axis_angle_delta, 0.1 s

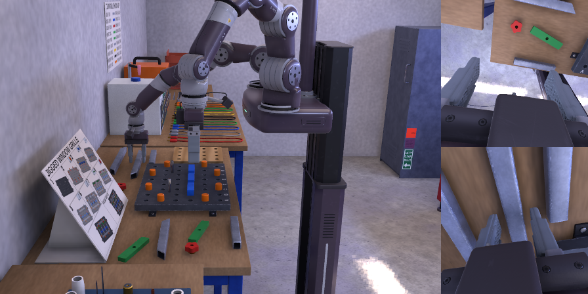R 571 -310 32, -1 0 -100, -100 -2 1, 43. L 323 433 301, 0 0 -100, 0 -100 0, 94. Base. Camera 310 1671 692, -4 -96 -29, -100 4 2

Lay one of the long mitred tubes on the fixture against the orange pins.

right position: 0.0 0.1 -1.2; rotation: -0.63 -0.77 -0.03 0.3
left position: 0.0 0.0 0.0
base: 0.0 0.0 0.0
